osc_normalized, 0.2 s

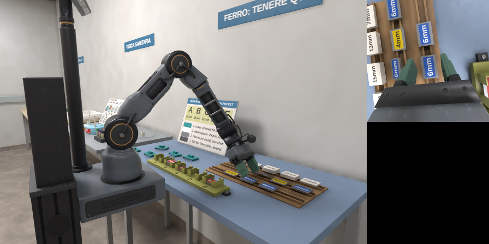R 492 -210 49, 7 -63 -77, -99 -11 0, 54. Base. Camera -182 -823 395, 52 84 -17, 85 -53 -2

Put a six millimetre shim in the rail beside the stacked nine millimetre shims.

[0.002, -0.001, -0.059, 0.000, 0.000, 0.000, 0.01, 0.000, 0.000, 0.000]
